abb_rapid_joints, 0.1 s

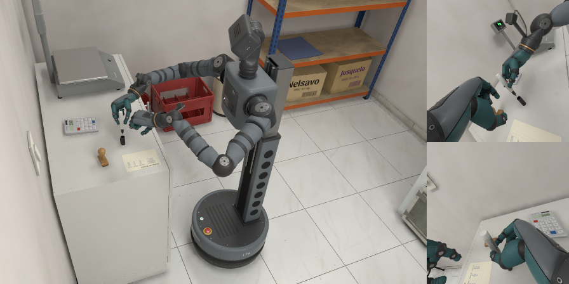R joints 38 52 -36 100 70 -38 62, 551 -136 946, 19 83 -52, 97 -23 0, 6, tips 15 30 124, 16 58 126, 7 45 65, -10 42 57, -21 41 52. L joints 70 34 -66 108 53 -49 26, 501 -41 973, 27 -30 -91, -61 68 -41, 22, tips 15 -21 124, 15 -73 125, 7 -44 74, -10 -40 66, -21 -39 59. Torso joints 676. Camera 770 1170 2011, -34 -67 -66, -92 38 9
T_ROB_R: MoveAbsJ [38.3,52.5,-35.7,100.4,70.1,-37.9,62.0], vmax, fine, tool0;
T_ROB_R: g_MoveTo 6.0;
T_ROB_R: Set_thumb [15.1,30.1,124.1];
T_ROB_R: Set_index [15.8,57.6,125.7];
T_ROB_R: Set_middle [6.7,44.5,64.9];
T_ROB_R: Set_ring [-9.9,42.0,57.4];
T_ROB_R: Set_little [-21.4,41.0,52.3];
T_ROB_L: MoveAbsJ [69.7,34.1,-66.0,107.9,53.2,-49.4,26.3], vmax, fine, tool0;
T_ROB_L: g_MoveTo 22.4;
T_ROB_L: Set_thumb [15.0,-21.0,124.2];
T_ROB_L: Set_index [14.8,-72.9,125.3];
T_ROB_L: Set_middle [6.6,-43.9,74.0];
T_ROB_L: Set_ring [-9.6,-40.0,65.6];
T_ROB_L: Set_little [-21.5,-39.2,59.2];
Set_torso [675.7];

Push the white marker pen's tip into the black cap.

T_ROB_R: MoveAbsJ [38.1,52.5,-35.7,100.3,70.3,-37.6,61.7], vmax, fine, tool0;
T_ROB_R: g_MoveTo 0.0;
T_ROB_R: Set_thumb [15.9,36.6,123.3];
T_ROB_R: Set_index [16.8,51.2,123.7];
T_ROB_R: Set_middle [6.7,44.5,64.8];
T_ROB_R: Set_ring [-10.0,42.3,57.3];
T_ROB_R: Set_little [-20.8,40.2,52.9];
T_ROB_L: g_MoveTo 22.3;
T_ROB_L: Set_thumb [14.8,-21.0,124.2];
T_ROB_L: Set_index [14.6,-73.0,125.3];
T_ROB_L: Set_middle [6.6,-43.9,74.1];
T_ROB_L: Set_ring [-9.6,-40.0,65.7];
T_ROB_L: Set_little [-21.3,-39.3,59.2];
